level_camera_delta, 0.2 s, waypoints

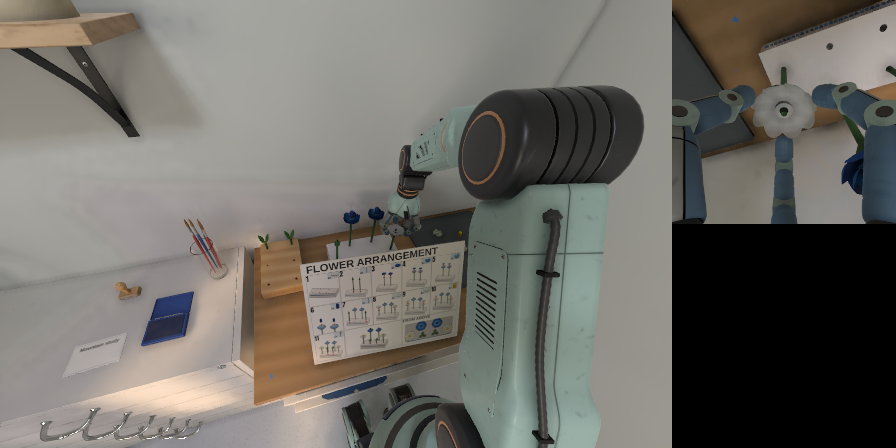R 200 546 501, 0 100 1, -80 -1 59, 53, tips 0 -35 146, 30 17 146, -30 17 146. Base. Camera 1509, 0 72 69, 100 0 0

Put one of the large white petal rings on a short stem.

R500506500500502500485t500501500i499500500m502499499 B500500500
